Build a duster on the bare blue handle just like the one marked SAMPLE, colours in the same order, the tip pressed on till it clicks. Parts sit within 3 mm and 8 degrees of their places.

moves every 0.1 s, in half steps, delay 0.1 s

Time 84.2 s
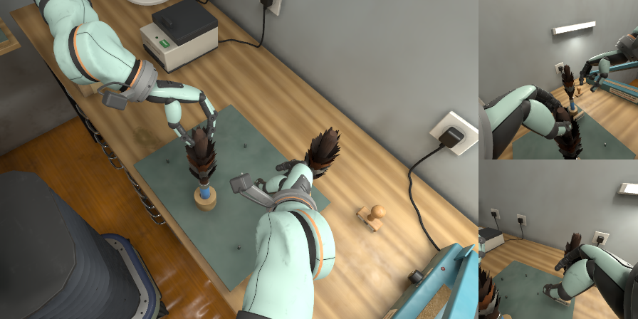C560 R521619310462579548578500562019t513518605i513561605m505537562e490585206 L491614325531583454413505451018t513476604i517445605m504446605e410574392

L497504501m500509497
L497508501i499515495
L496508500
L496512500
L499514502
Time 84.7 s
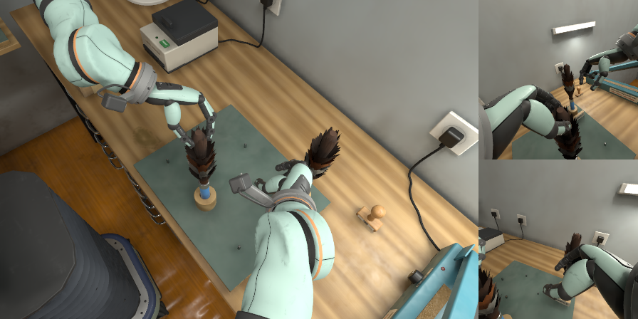C560 R521619310462579548578500562019t513518605i513561605m505537562e490585206 L490615325532583454413506451017t514476604i517446605m503446605e410575392

L500514500499500502500
hold
hold
hold
L498502499e503494495
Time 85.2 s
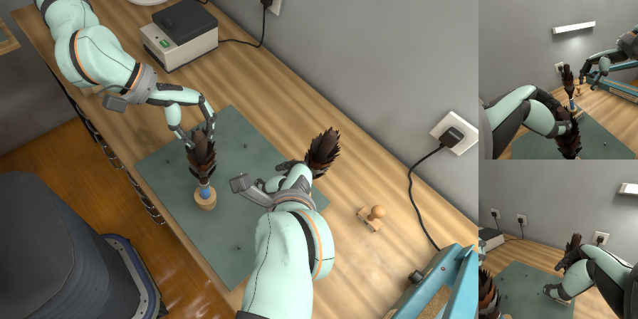C560 R521619310462579548578500562019t513518605i513561605m505537562e490585206 L490616325532583454413506451017t514476604i517446605m503446605e410575392

L498492499
L497486501
L497482501
L496484500
R494496499
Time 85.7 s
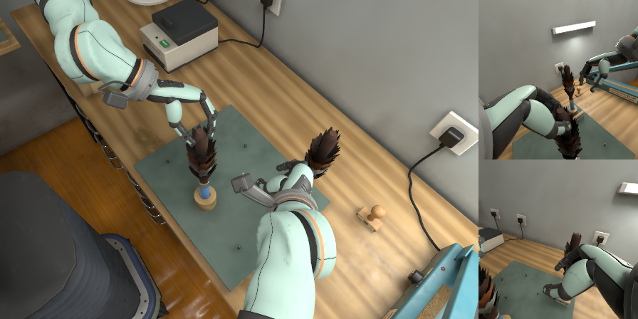C560 R521619310462579548578500562019t513518605i513561605m505537562e490585206 L491613325531583454413505451017t513476604i517446605m503446605e409572392

hold
hold
hold
L497504501
L496510500
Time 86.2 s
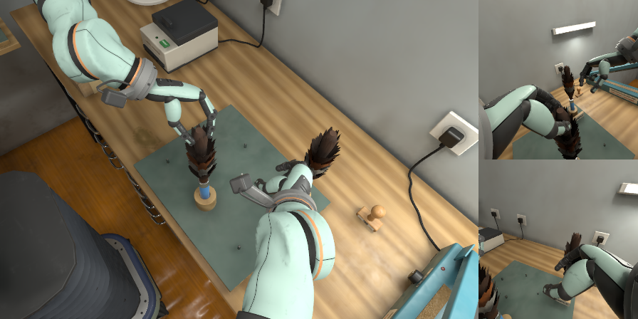C560 R521619310462579548578500562019t513518605i513561605m505537562e490585206 L491614325531583454413505451017t513476604i517446605m503446605e409573392

L496508500
L497504501t501478492m501509496
L497500501
hold
L497500501
hold
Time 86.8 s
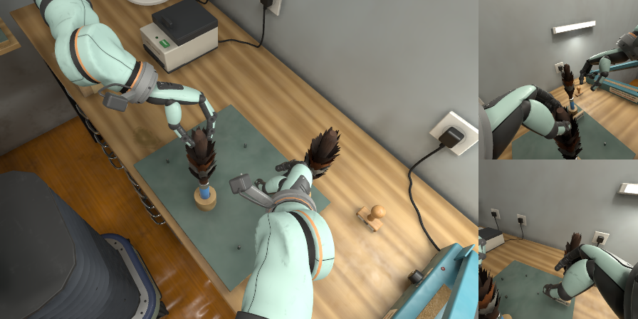C560 R521619310462579548578500562019t513518605i513561605m505537562e490585206 L491615325531583454413505451017t513476604i517446605m503446605e410574392

Rt500497500i500503500 Lt500483494i500512496m501506497
Rt500491500i500508500 Lt500494499i500504499m500502499
Rt500486500i500513500 L493500505t500501500i500499500m500499500
Rt500483500i500516500 L482494527t500501500i500499500
Rt500483500i500516500 L470486550t500501500i500498500m500498500
Rt500485498i500513499 L458480568t500502500i499498500m500498500
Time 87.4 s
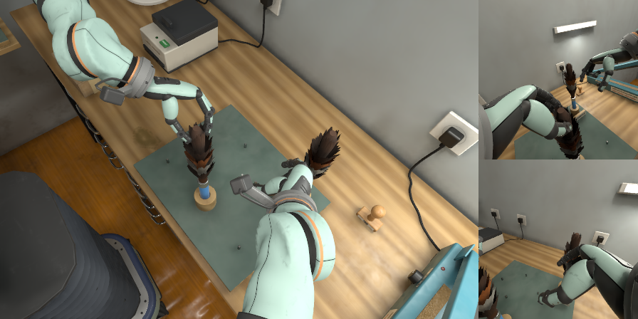C560 R521619310462579548578500562048t512499605i513581606m505537562e490585206 L488614331531583454413505451021t513478604i517444605m503444605e405574396

Ri500508498 L449478580t500505500i500495500m500494500
L450484578t500510500i500489500m500489500
L457488570t500515500i501485500m500485500
L468492553t500517500i501483500m500483500
L479494536t500518500i501483500m500483500
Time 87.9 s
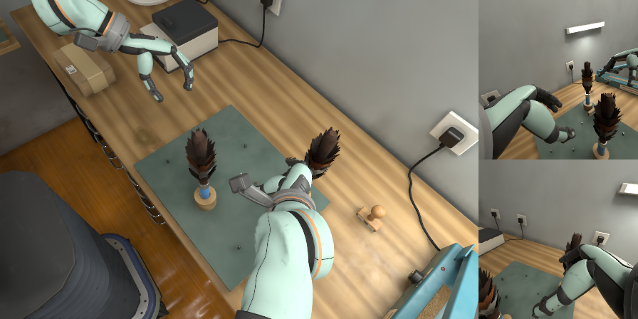C560 R521619310462579548578500562059t512490603i513585605m505537562e490585206 L476611350531583454413505451053t513493605i517427606m503428605e385574408

Ri500504499 L489496517t500517498i500486499m500483500
Lt500512498i500492499m500488500
Li500495499
L496496500i500497499
L496496500t500501500
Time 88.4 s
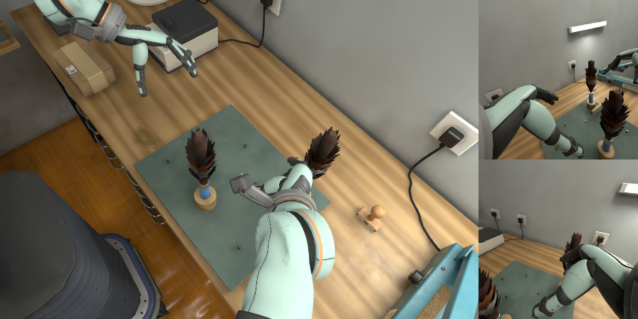C560 R521619310462579548578500562060t512490603i513588604m505537562e490585206 L475611352531583454413505451080t513510603i518411604m503411605e383574409

hold
hold
hold
hold
hold
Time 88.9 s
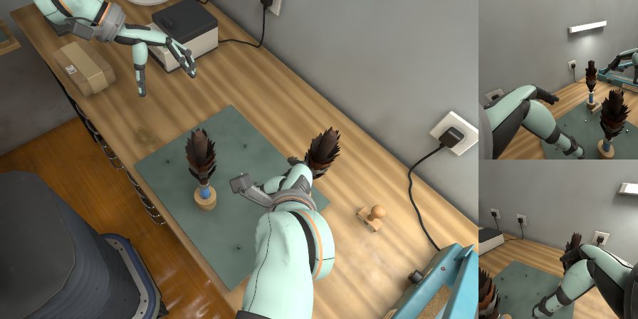C560 R521619310462579548578500562060t512490603i513588604m505537562e490585206 L475611352531583454413505451080t513511603i518415605m503410605e383574409

hold
hold
hold
hold
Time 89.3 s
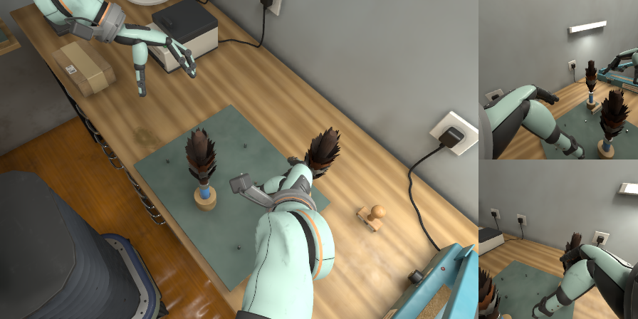C560 R521619310462579548578500562060t512490603i513588604m505537562e490585206 L475611352531583454413505451080t513511603i518415605m503410605e383574409

hold
hold
hold
hold
hold
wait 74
done
